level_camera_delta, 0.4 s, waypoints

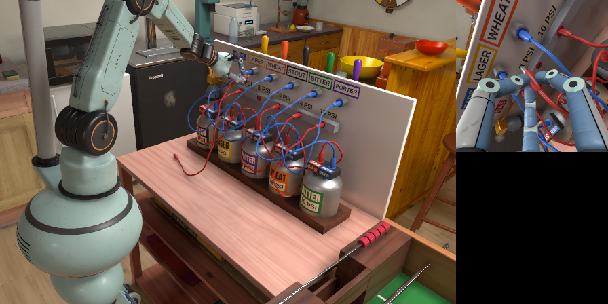R 64 453 1464, 72 54 44, -42 84 -35, 10, tips 0 -12 144, 14 6 146, -11 3 144. Base. Camera 844, 1 47 88, 100 -3 0

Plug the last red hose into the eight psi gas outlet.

R528577533486489499490t500504498i479494488m520497488
